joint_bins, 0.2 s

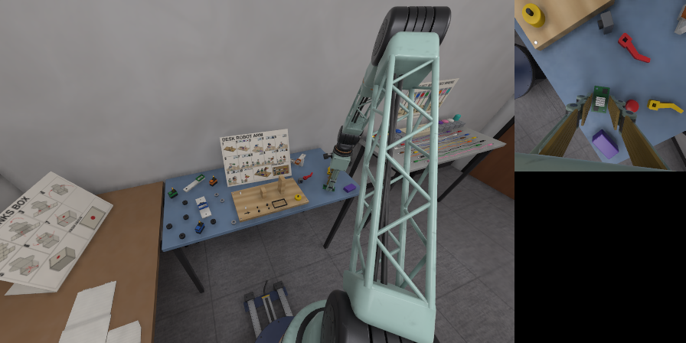R joints 37 53 101 0 26 91, 666 -477 30, 0 0 -100, 79 -61 0, 42. Torso joints 149. Base. Camera 60 184 826, 71 -23 -66, -31 -95 0

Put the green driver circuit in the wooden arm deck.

128 128 128 128 128 128 61 128 128 128 128
